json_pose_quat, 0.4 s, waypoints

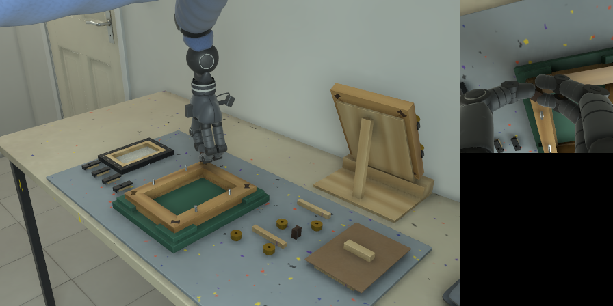R 843 -81 69, 0 1 -100, -26 -97 -1, 0, tips 0 -13 159, 15 7 159, -15 11 160. Base. Camera 154 -921 614, 61 66 -44, 73 -68 -1
{"arm": {"position": [0.843, -0.081, 0.069], "rotation": [0.004, -0.992, 0.130, -0.002], "gripper": 0.000, "thumb": [0.000, -0.013, 0.159], "index": [0.015, 0.007, 0.159], "middle": [-0.015, 0.011, 0.160]}, "base": [0.000, 0.000, 0.000]}

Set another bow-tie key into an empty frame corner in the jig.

{"arm": {"position": [0.843, -0.081, 0.061], "rotation": [-0.001, -0.991, 0.134, -0.004], "thumb": [0.000, -0.012, 0.157], "index": [0.015, 0.008, 0.159], "middle": [-0.015, 0.008, 0.159]}}
